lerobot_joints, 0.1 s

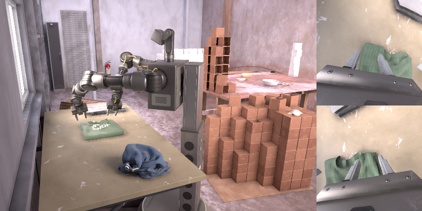R joints 103 -6 -132 101 -68 -15 68, 546 -113 876, 43 -28 -86, -74 -66 -16, 52. L joints 91 7 -125 54 -28 23 -71, 717 40 876, 23 -46 -86, -74 -66 16, 52. Torso joints 736. Base. Camera -393 1518 1467, 31 -91 -27, -95 -32 0
{"right_j1.pos": 103.3, "right_j2.pos": -6.4, "right_j3.pos": -132.4, "right_j4.pos": 101.2, "right_j5.pos": -68.2, "right_j6.pos": -15.3, "right_j7.pos": 67.6, "right_grip.pos": 47, "left_j1.pos": 90.9, "left_j2.pos": 6.5, "left_j3.pos": -124.7, "left_j4.pos": 54.4, "left_j5.pos": -27.8, "left_j6.pos": 22.7, "left_j7.pos": -70.7, "left_grip.pos": 47, "t1.pos": 735.8, "forward.pos": 0.0, "left.pos": 0.0, "turn_left.pos": 0.0}

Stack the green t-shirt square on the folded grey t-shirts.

{"right_j1.pos": 102.7, "right_j2.pos": -6.5, "right_j3.pos": -132.6, "right_j4.pos": 100.7, "right_j5.pos": -68.0, "right_j6.pos": -15.6, "right_j7.pos": 67.5, "right_grip.pos": 47, "left_j1.pos": 90.4, "left_j2.pos": 6.4, "left_j3.pos": -124.8, "left_j4.pos": 53.8, "left_j5.pos": -27.6, "left_j6.pos": 22.7, "left_j7.pos": -70.8, "left_grip.pos": 47, "t1.pos": 735.6, "forward.pos": 0.0, "left.pos": 0.0, "turn_left.pos": 0.0}
